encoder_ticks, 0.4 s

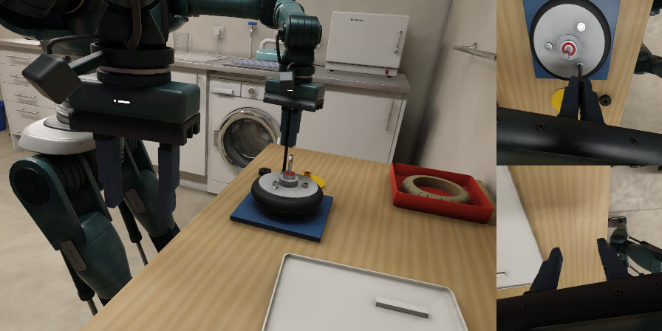R joints 47 97 -53 121 92 -84 115, 316 -431 193, -1 -1 -100, -100 0 1, 49. L joints 89 8 -99 86 -90 81 147, 441 -31 146, 0 -1 -100, -94 35 0, 5. Torso joints 437. Base. Camera 477 -728 371, -15 91 -38, 98 19 6
2587,3155,1448,3423,3092,1093,3360,49,3058,2144,924,3027,1021,2966,3721,5,437,0,0,2048

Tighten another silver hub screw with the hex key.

2587,3155,1448,3423,3092,1093,3360,49,3056,2144,922,3026,1019,2965,3647,0,436,0,0,2048
